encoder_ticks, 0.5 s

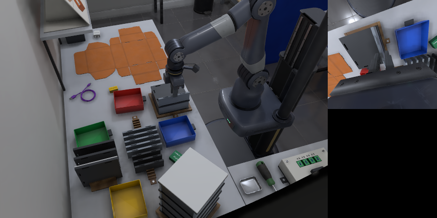R joints -3 17 93 0 70 0, 443 18 136, 0 0 -100, -4 100 0, 16. Torso joints 390. Base. Camera 686 800 969, -16 -64 -76, -97 25 -1
2017,2241,3104,2046,2848,2053,16,390,0,0,2048

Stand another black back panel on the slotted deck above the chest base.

1897,2350,2943,2042,2912,2173,16,390,0,0,2048
